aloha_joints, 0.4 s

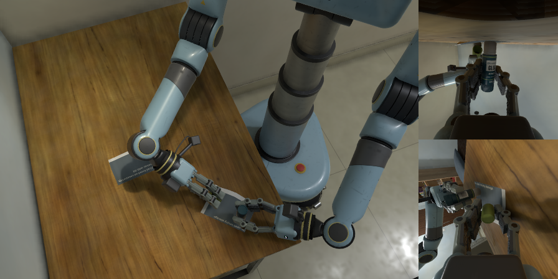R joints 24 3 55 61 -82 -9, 500 -79 774, 6 84 -54, -4 -54 -84, 23. L joints 26 -3 44 77 -74 71, 516 -10 804, 15 -96 -25, 99 16 1, 19. Torso joints 499. Camera 768 28 1670, -42 -19 -89, -41 91 0
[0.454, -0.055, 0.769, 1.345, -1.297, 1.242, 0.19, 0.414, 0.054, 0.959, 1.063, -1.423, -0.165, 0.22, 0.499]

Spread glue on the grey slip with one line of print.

[0.407, -0.069, 0.882, 1.306, -1.304, 1.312, 0.00, 0.417, 0.053, 0.944, 1.059, -1.419, -0.169, 0.00, 0.499]
